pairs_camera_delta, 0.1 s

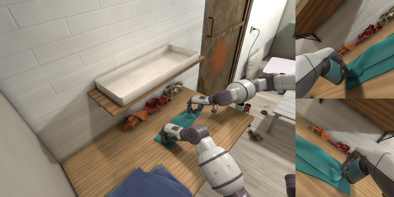R 314 86 1149, -13 65 75, -75 -56 35, 2, tips 22 51 151, 31 73 155, 5 73 154. L 118 242 975, -18 68 71, 74 57 -36, 0, tips 22 -53 151, 30 -72 155, 6 -66 152. Base. Camera 844, -11 -78 -61

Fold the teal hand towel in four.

R: position x=+5 y=-5 z=-5 rotation rx=-0.8 ry=+1.1 rz=-1.2 grip=-2 thumb thumb_x=+4 thumb_y=+27 thumb_z=-13 index index_x=-2 index_y=-21 index_z=-9 middle middle_x=+1 middle_y=-8 middle_z=-4 | L: position x=+1 y=-2 z=-9 rotation rx=-1.5 ry=-0.1 rz=-2.1 thumb thumb_x=+3 thumb_y=-25 thumb_z=-12 index index_x=-1 index_y=+23 index_z=-10 middle middle_x=+0 middle_y=+6 middle_z=-3 | base forward=+0 left=+0 turn_left=+0.0
